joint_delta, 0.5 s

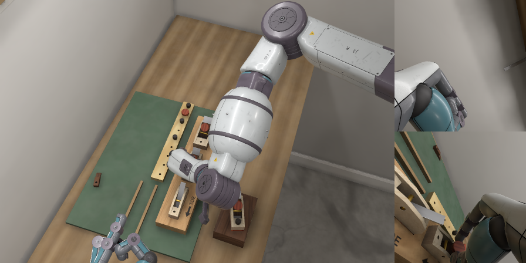R joints 97 28 -114 114 29 -112 82, 623 -144 95, 6 -69 -72, 99 -5 13, 9, tips 22 36 153, 27 75 155, 9 56 79. L joints 15 43 6 132 63 -24 88, 602 223 431, 34 -92 18, -94 -34 0, 0, tips 29 -54 100, 26 -60 154, 8 -54 93. Torso joints 534. Base. Camera 369 444 1130, 22 -54 -81, -92 -38 1

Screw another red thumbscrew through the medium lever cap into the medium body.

R499500500498500500501501t500499500i500502500m500500500 Lt500500500i500500500m500500500 B500500500
